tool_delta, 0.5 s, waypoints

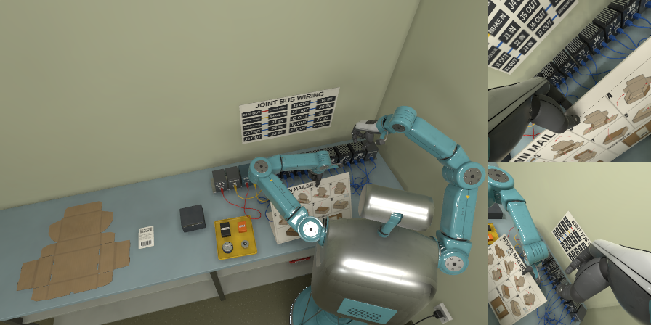R 405 895 805, 0 100 0, -56 0 83, 14, tips 15 26 124, 15 67 126, 7 43 74. L 290 1243 861, 9 93 -35, 25 -36 -90, 0, tips 16 -39 124, 19 -51 125, 6 -44 72. Base. Camera 1492, -4 78 63, 100 5 0

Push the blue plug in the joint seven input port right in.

R501500499500500500501t500500500i500500500m500500499 L510494488501500501501t503471486i504528484m500500494 B500500500
